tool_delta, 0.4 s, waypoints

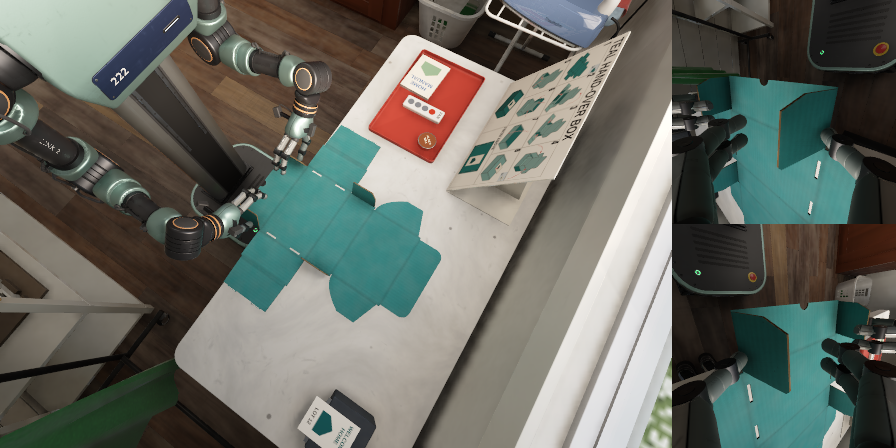R -255 801 271, 35 79 51, 44 -62 65, 82, tips 0 -50 146, 12 49 147, -12 49 147. L -160 801 413, -34 79 -51, 44 61 66, 81, tips 0 50 145, 12 -48 146, -12 -48 146. Base. Camera 853, -4 96 28, 100 4 0

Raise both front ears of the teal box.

R501500500500500500499t500501500i500500500m500500500 L501500500500500500499t500499499i500500500m500500500 B486497504
